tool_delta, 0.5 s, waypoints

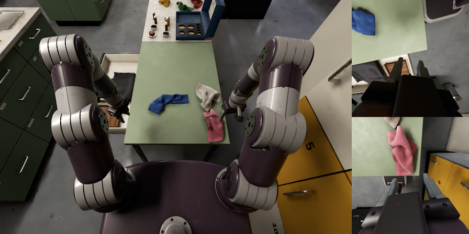R 273 712 417, 0 100 1, 99 0 17, 68. L -271 718 419, 0 100 2, -41 2 -91, 40. Base. Head 0 60. Camera 1024, 0 86 50, 100 0 0

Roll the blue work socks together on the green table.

R507501503500499500500 L497493503499500500500 B604498500
